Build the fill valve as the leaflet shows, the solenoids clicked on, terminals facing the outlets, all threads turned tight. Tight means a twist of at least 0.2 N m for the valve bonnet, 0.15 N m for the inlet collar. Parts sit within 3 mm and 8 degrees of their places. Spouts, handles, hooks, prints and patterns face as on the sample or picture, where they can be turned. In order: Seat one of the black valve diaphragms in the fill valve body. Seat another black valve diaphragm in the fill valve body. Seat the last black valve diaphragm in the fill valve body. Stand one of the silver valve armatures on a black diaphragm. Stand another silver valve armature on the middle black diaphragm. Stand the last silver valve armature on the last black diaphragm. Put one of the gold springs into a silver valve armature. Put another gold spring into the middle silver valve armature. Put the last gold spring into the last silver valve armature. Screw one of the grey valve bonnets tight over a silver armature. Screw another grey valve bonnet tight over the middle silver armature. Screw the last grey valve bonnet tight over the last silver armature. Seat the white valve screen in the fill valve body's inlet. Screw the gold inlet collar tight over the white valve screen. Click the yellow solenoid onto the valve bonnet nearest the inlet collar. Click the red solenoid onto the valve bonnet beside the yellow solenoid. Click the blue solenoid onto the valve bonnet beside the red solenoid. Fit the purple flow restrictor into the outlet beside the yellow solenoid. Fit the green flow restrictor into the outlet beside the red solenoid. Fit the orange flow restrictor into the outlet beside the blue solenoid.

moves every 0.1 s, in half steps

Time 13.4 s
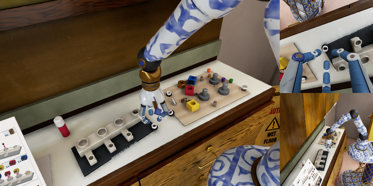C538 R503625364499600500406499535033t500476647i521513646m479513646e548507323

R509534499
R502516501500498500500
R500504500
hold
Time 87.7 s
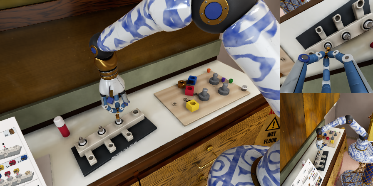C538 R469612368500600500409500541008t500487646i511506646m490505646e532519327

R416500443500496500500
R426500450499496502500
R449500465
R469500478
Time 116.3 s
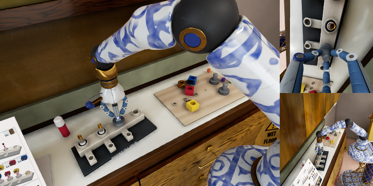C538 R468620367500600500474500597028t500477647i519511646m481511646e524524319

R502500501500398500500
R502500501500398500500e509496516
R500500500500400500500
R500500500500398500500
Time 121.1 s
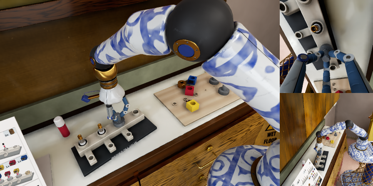C538 R468620367500600500523500597016t500485647i513508646m486509646e521525315

R504498501500604500500
R504498501500604500500e482514472
R502498501502604501500t501516491i482493489m517488489
R502498501502604501500
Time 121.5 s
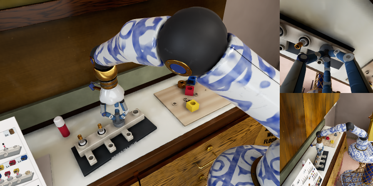C538 R468621367500600500590500543016t500485646i515505646m488512646e517528310

R504498501500600500500t501516492i480495490m515485490
R504498499500584500500t501516492i479498490m513482489
R504498499500564500500t501516492i478501490m511479489
R504498499500536500500t501516492i477503490m510478490
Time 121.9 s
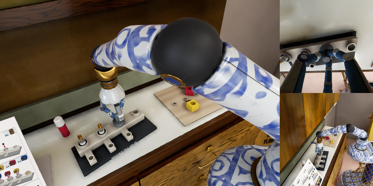C538 R468621367499600500599501488015t500485646i515502645m490514645e515530307

Rt501516492i477504490m509477490
Rt502516492i477505490m509476489
Rt502516492m508475489
R503498499499500497500t501512494i483501493m509482492
Rt500504498i494500498m503494498
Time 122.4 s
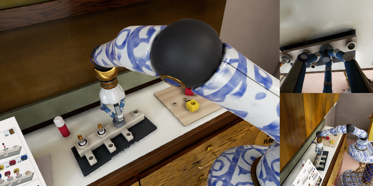C538 R468621367500600500599500486016t500485646i515503646m490513646e515531307

R503498499500498500500t500499500i501500500m500501500
R503498499500496500500t500499500i501501500m499501500
R502500501500494500500t500499500i501502500m498501500
R502504501500480500500t500499500i501503500m497501500
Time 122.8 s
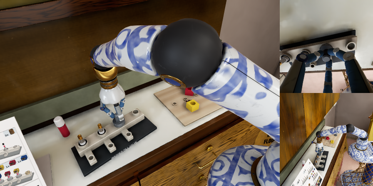C538 R468620367500600500599500489020t500483647i518502646m489515646e515531307

R502510501500460500500t500494499i504505500m494501500
R502514501498440499500t500487499i508510500m488502500
R500512500500428500500t500483500i512512501m483503501
R500506500500434500500t500486500i511511501m485503501
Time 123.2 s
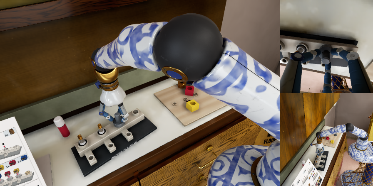C538 R468623367500600499597500524034t500474646i522509646m482516646e516530310

R501500498500450500500t500493500
R500500500500474500500m495501500
R500500500500492500500m498500500
hold
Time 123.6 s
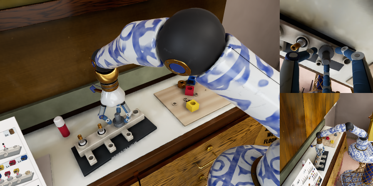C538 R468623367500600500585500552056t500464646i531517647m469519647e517529311

hold
R500508500500500500500
R500514500500498500500
R500516500
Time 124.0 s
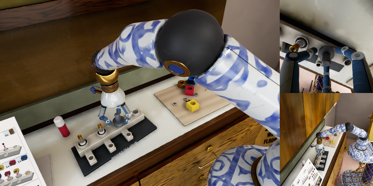C538 R468625367500600500585500553056t500464646i532518647m469518647e517529311

R502516501t500502500i497499500m502498500
R502510501t500504500i495498500m504497500
Rt500504500m504497500
Rt500504500i495497500m504497500
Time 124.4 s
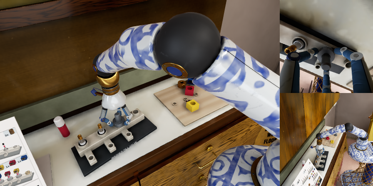C538 R468627367500600500585500553049t500467646i528516647m472516647e516530312

Rt500504500i495497500m504497500
Rt500504500i495497500m505498500
R500500500500506500500t500499500i499499500m501500500
R500500500500526500500t500509497i487493495m513493495
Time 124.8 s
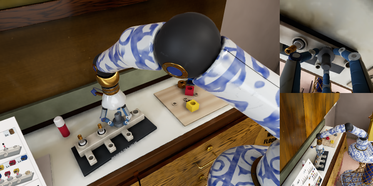C538 R468627367500600500585500552044t500469647i525515647m474515647e516530312

R500500500500546500500t500519493i476486487m524486488
R498500499500554500500t500526488i467483479m531481480e489512483
R500498500500550500500i466485480m528479481
R499498502500532500500i464489480m524476482
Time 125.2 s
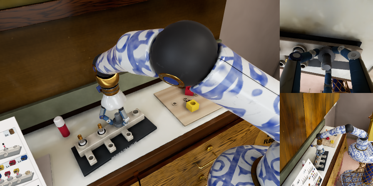C538 R468627367500600500598500519041t500471646i528508646m482520645e514532309

Rt500524489i462492480m521473483
Ri462493480m520470483
Ri463495481m521469482
hold
Ri463497481m521468481
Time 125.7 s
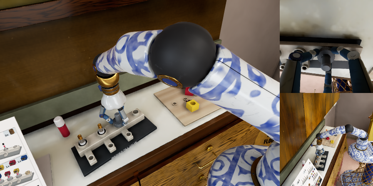C538 R468627367500600499599500514040t500472646i526507646m480520646e514532309

R501498498500498500500t500512496i480496493m512482493
R501498498500492500500t500499500i500499500m501500500
R501498498500486500500i501500500m500501500
R501498498500484500500t500499500i501501500m499501500
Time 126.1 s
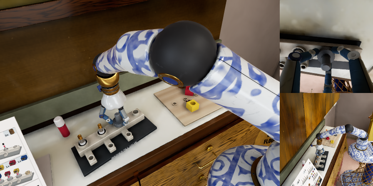C538 R468627367500600499598500521044t500469646i528508646m478521646e514532309

R501492498500488500500t500499500i501501500
R501480498500494500500t500498499i502500499m499501499
R500458500t500494500i505505500m494500500
R502436501t500495501i504508500m492499501
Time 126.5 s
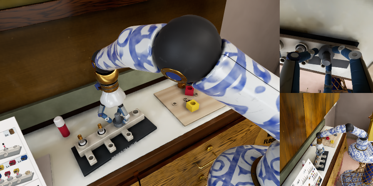C538 R468624367500600499596500527047t500468646i529509646m477521646e516530309

R509428503500498500500t500498501i502507501m493498501
R524434509500494500500i500505500m496498500
R549452517500490500500t500505500i493499500m504494500
R575472529500484500500t500510500i490496500m508493500
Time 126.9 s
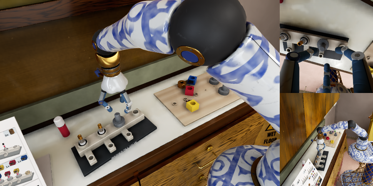C538 R474609369499600500595501531054t500465647i531517647m470518646e522522309

R592486535501478498500t500503499i495498499m504497499
R599496537499476497500t500512496i485492494m514491494
R601502538499474497500t500503500i497499500m503498500
R603504539500470500500t500505499i494497498m506496498e540474519
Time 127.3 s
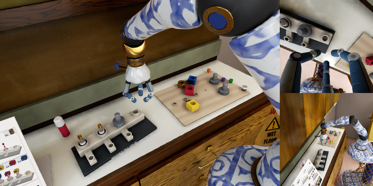C538 R495608377500600499588501548028t500476644i518511644m482511644e532514313

R601504538500468500500t500511496i486492494m514492494
R601502538501468498500t500498501i502501501m498501501
R601504538501466498500t500505499i494496498m506496498
R602504536501466498500t500494504i510505505m490506505
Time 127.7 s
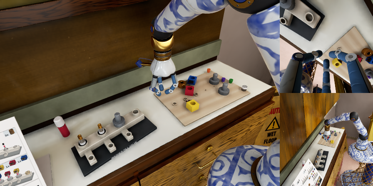C538 R514608384499600500576501566019t500479644i514508643m486508643e542509318

R602504536501466498500
R601504538501464498500
R599504537501464498500i503502501
R601504538501464498500t500499500
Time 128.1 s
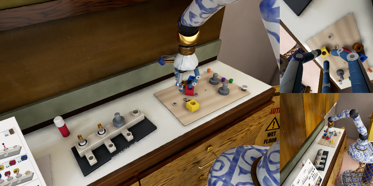C538 R539610394499600500552500585033t500476647i521512646m479512646e550507324

R601504538500466500500
R602504536498466499500
R602504536499468497500
R601506538501470498500
